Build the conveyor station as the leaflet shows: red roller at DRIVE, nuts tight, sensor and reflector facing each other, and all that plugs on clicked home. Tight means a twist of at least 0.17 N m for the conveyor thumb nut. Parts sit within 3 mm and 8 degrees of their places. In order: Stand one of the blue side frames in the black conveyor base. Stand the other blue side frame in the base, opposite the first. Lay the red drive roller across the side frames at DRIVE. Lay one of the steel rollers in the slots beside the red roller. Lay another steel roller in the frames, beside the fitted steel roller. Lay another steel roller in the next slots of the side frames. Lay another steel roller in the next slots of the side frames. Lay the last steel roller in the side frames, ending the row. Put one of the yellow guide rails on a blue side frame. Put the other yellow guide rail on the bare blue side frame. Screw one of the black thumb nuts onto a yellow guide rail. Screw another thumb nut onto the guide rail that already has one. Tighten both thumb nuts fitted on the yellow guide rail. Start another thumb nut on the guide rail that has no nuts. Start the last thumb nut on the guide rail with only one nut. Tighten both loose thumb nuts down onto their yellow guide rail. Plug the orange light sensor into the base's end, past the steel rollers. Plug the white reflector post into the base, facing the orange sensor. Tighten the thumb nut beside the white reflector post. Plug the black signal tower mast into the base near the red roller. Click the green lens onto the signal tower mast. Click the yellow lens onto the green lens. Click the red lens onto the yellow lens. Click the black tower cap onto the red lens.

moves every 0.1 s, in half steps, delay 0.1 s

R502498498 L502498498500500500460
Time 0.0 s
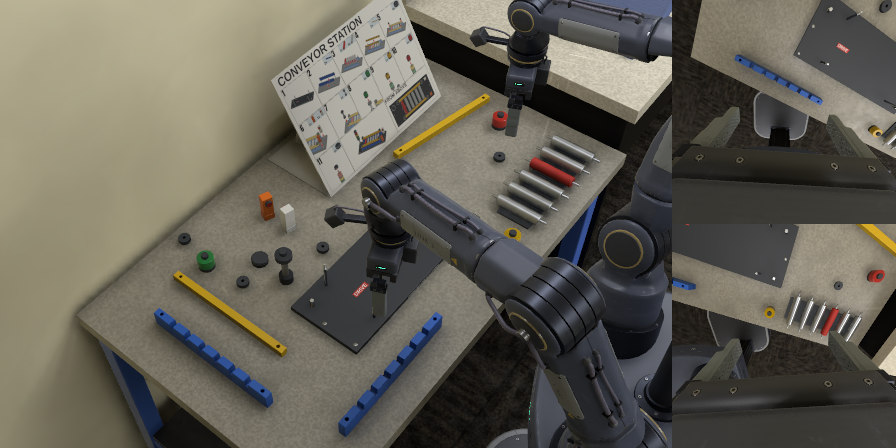C551 R575783545500600500528500596110e637712497 L513789452500600500528500596110e559715390

R508508497 L502510498500492500460
R518524498 L504528496500480500460
R526542500 L506546496500470500500
R530556499 L506556496500464500460
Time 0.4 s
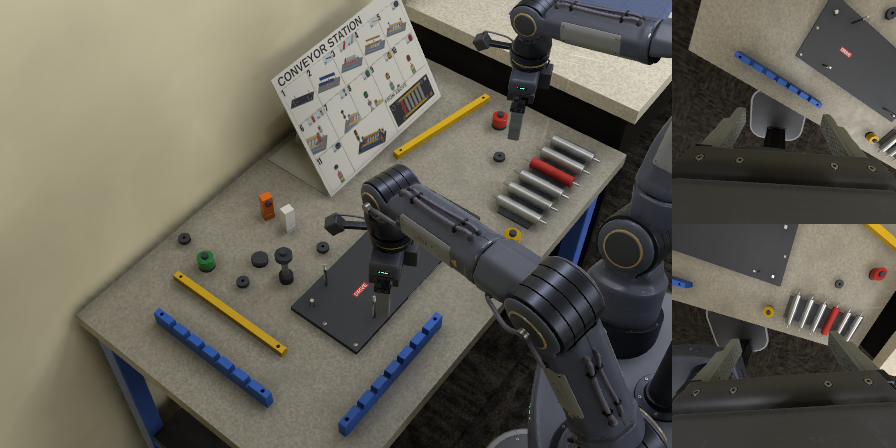C551 R578786545500600500528500596110e637712497 L513793452500600500518500598087e559716391

R526556500 L504560496500464500460
R522552498 L504562496502464502500
R514534499 L504560496502464502500
L506560496500464500500
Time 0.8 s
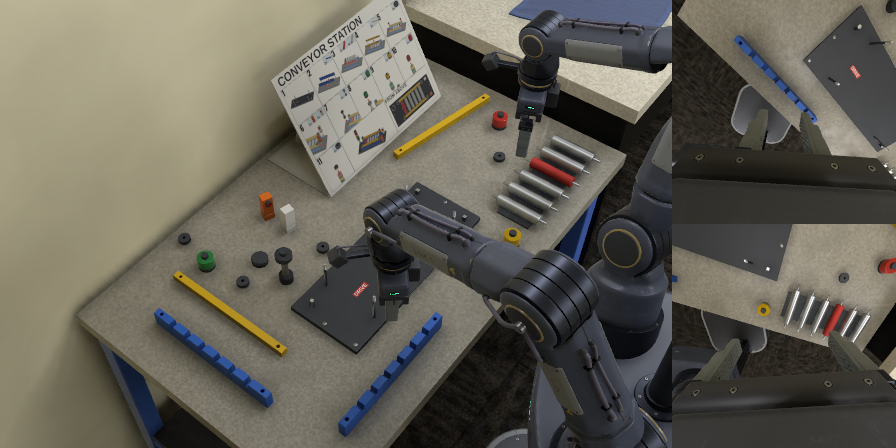C551 R583798545500600500528500596110e637712496 L514807451500600500492500600040e558716394

R502500498 L504560496500464500500
L504560496500464500500
L503562494500462500500
L506562496500462500500
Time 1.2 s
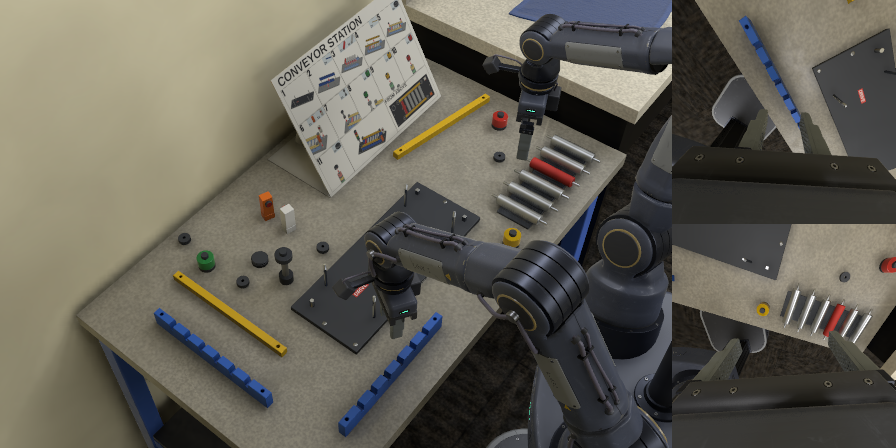C551 R583799545500600500528500596110e637712496 L514820451500600500465500594040e557718399

L504560496502464502500
L504562496502464502500
L503560494500464500500
L504560496500464500500
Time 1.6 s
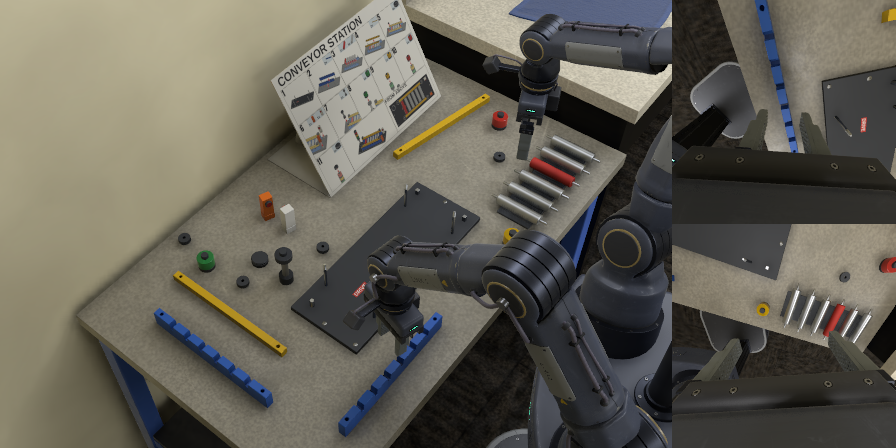C551 R583799545500600500528500596110e637712496 L515833450500600500441500581040e554721406

L504560496500466500500
L506558498500470500500
L504542498502478500500
hold
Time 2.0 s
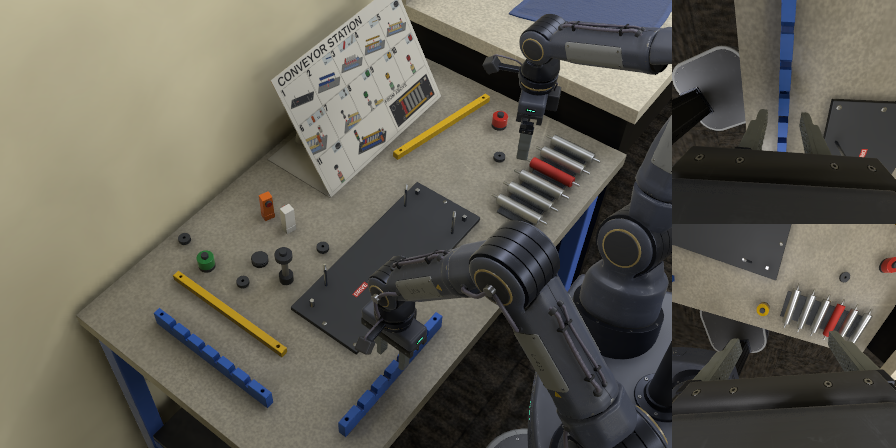C551 R583799545500600500528500596110e637712496 L516846450500600500424501565040e552727414

L500502496500498502500
hold
L502498498
hold
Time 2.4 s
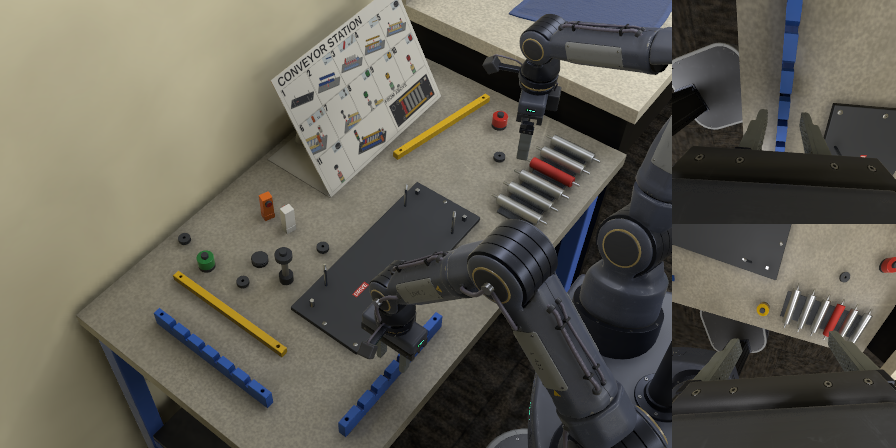C551 R583799545500600500528500596110e637712496 L515847450500600500422500563040e551728415

hold
R502496496 L504496496
hold
hold
hold
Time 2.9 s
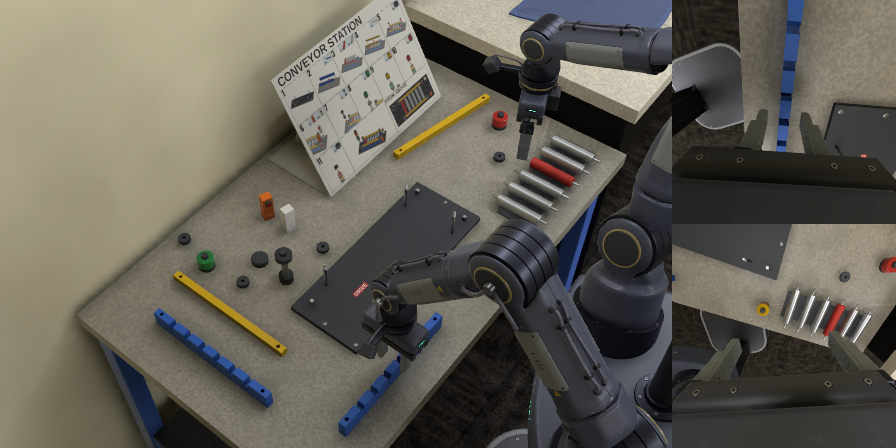C551 R583798545500600500528500596110e637712496 L516847450500600500422500563040e552727415

L498536500
L498570500
R502500498 L500566498
L502538498502500500500
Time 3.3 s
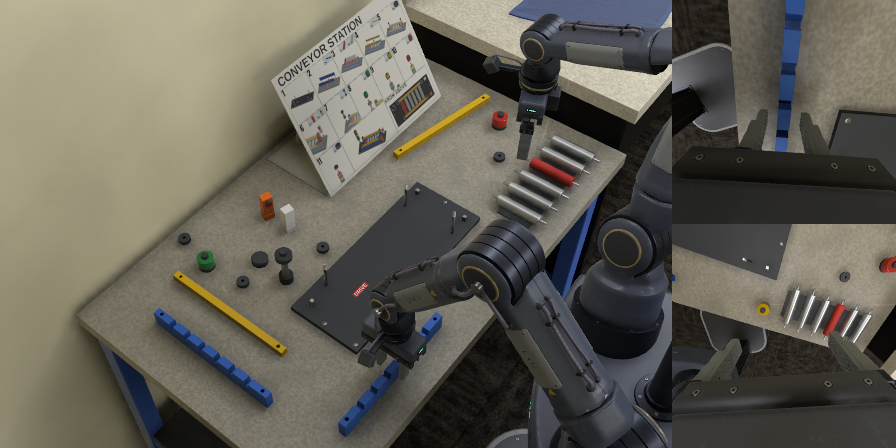C551 R583799545500600500528500596110e637712496 L515856450500600499422500563040e548731419

R504498496 L502516498
hold
hold
L502498498500500500460
hold
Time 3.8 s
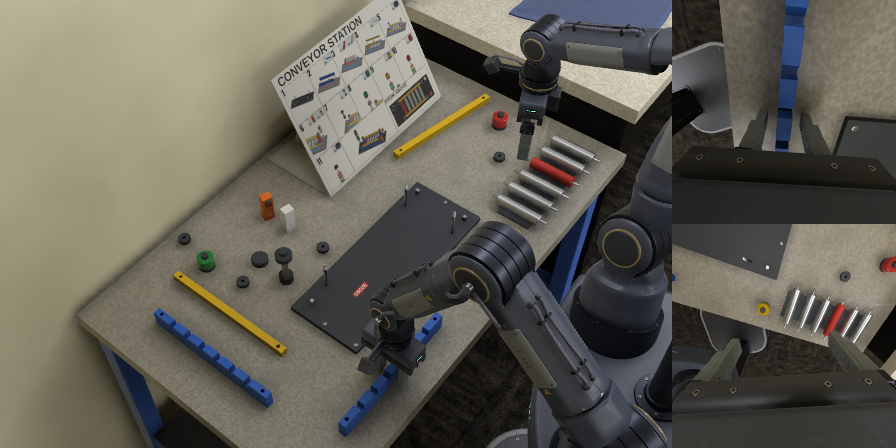C551 R583799545500600500528500596110e638712496 L515859450500600500422500563040e546735420

hold
hold
hold
hold
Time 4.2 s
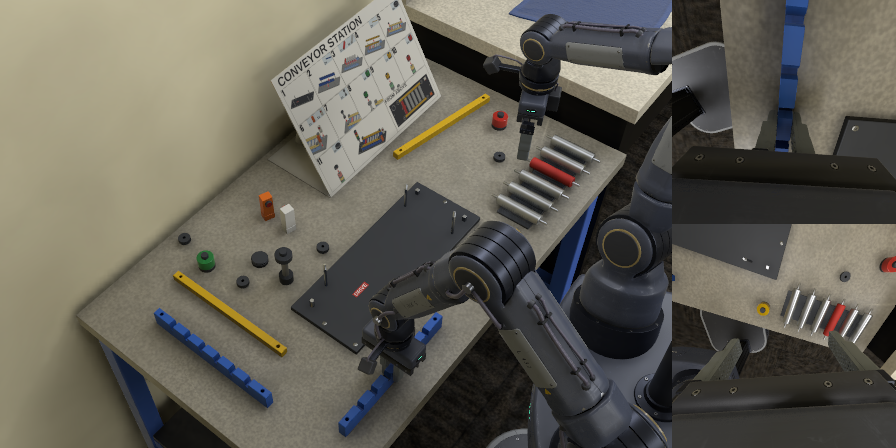C551 R583799545500600500528500596110e638712496 L515859450500600500422500563016e546734420

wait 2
L506472505500492500500
L515442511500486500500
L523422516500480500500
L528416518500476500500
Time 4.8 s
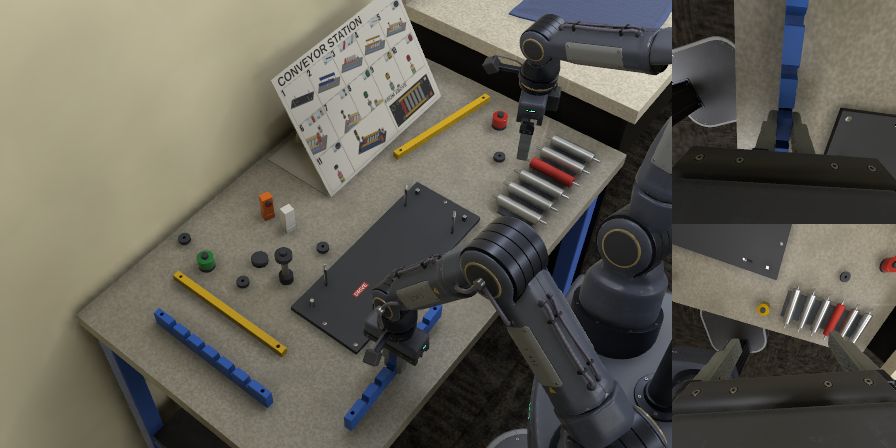C551 R583799545500600500528500596110e638712496 L517852451500600500418500557016e550731420

L528416518500474500500
L527422516500476500500
L523440514500480500500
L517462511500486500500
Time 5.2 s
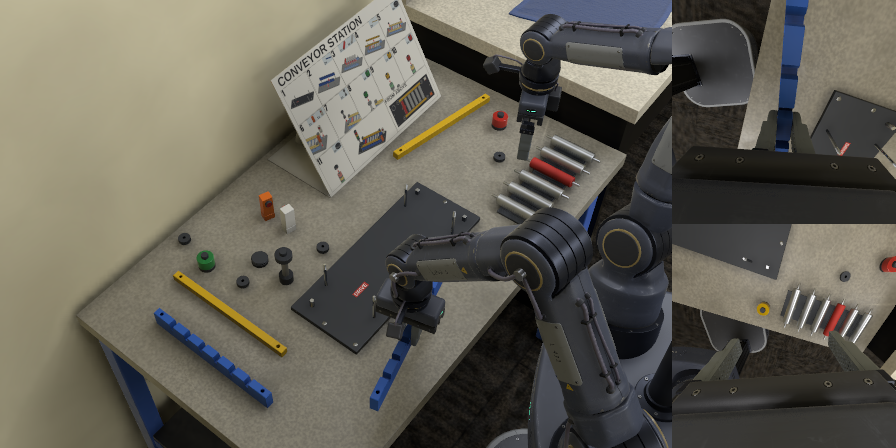C551 R583799545500600500528500596110e638712496 L523835455500600500409500542016e561722416

L508480505
hold
hold
hold
hold
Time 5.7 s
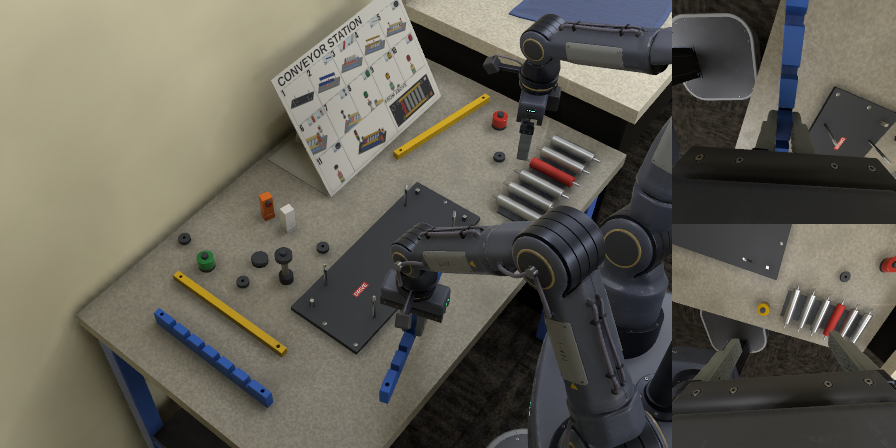C551 R583799545500600500528500596110e637712496 L524832457500600500407500538016e565720415

B500500499
B503499491
B509498477
B516496461
B522495447
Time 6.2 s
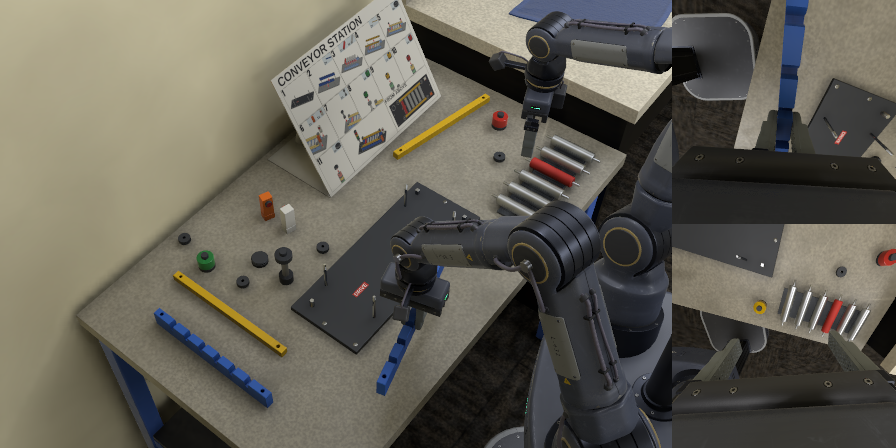C551 R587798547500600500532500595110e638712496 L524832462500600500409500542016e563720417

B525493438
B527492431
B528492429
B527493431
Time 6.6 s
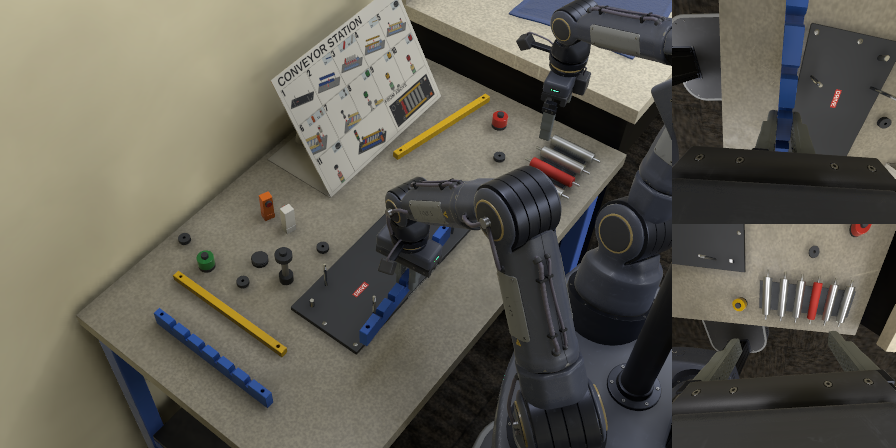C551 R601799558500600500550500587110e642712498 L523832486500600500419500558016e554720433

B523494440
B519495452
B513497466
B507498482
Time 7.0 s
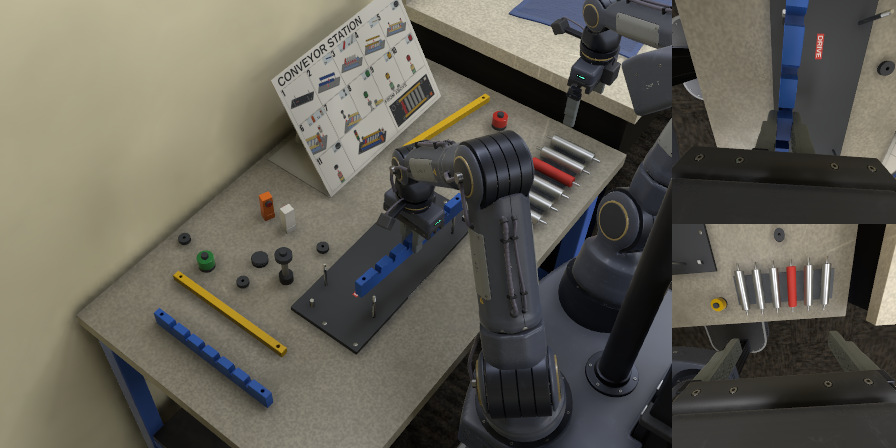C551 R615799565500600500563500578110e646712498 L527832506500600500429500571016e548720450

hold
hold
hold
hold
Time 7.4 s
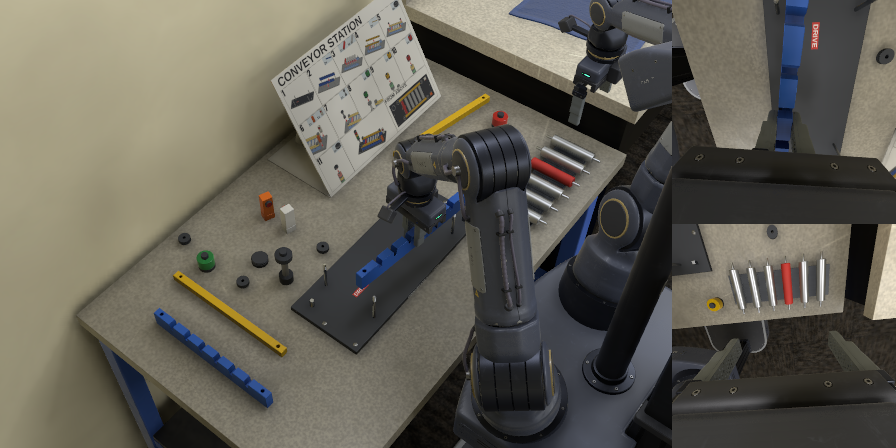C551 R617799565500600500565500576110e647712498 L527832508500600500430500572016e547720454

hold
hold
L506500496500486500500
L512506495500476500500
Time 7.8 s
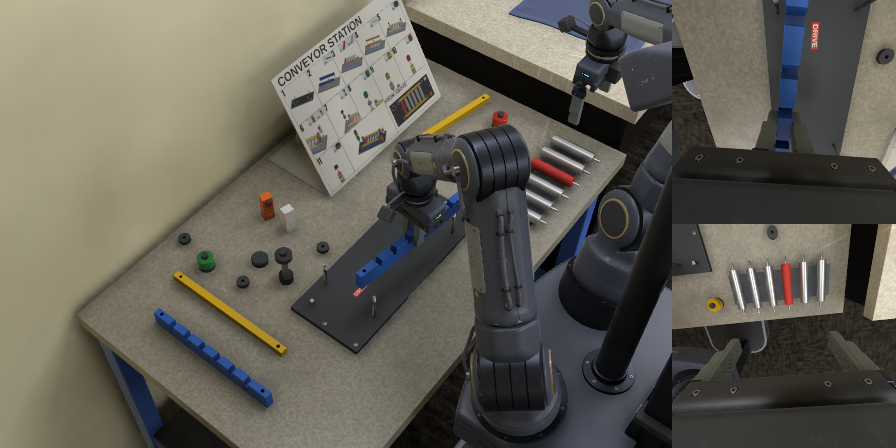C551 R616799565500600500564500576110e647712499 L527832508500600500430500571016e547720454

L510524495500480500500
L504536496
L500532498
L502522498
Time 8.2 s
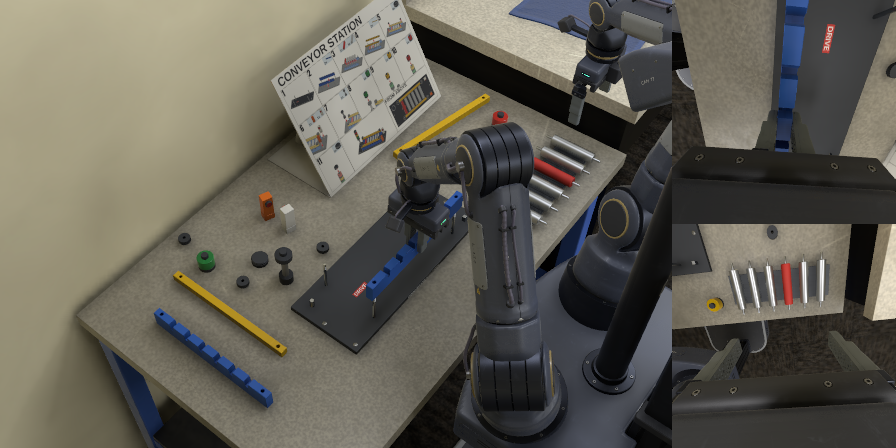C551 R616799566500600500564500576110e647712499 L529838508500600500422500563016e549722457

L502514498
L500512496
hold
L500500498
